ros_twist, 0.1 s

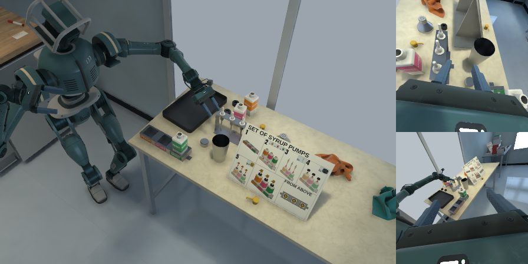R 320 -211 444, 64 73 -23, 75 -67 -3, 110. L 649 396 198, 77 0 -64, -1 -100 -2, 48. Base. Camera 1466 -568 1420, -47 49 -74, 71 70 1

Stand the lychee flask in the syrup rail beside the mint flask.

right_twist: {linear: {x: 0.000, y: 0.000, z: 0.000}, angular: {x: 0.00, y: 0.00, z: 0.00}}
right_gripper: {position: 0.110}
left_twist: {linear: {x: 0.000, y: 0.000, z: 0.000}, angular: {x: 0.00, y: 0.00, z: 0.00}}
left_gripper: {position: 0.048}
cmd_vel: {linear: {x: -0.043, y: 0.167}, angular: {z: -0.23}}
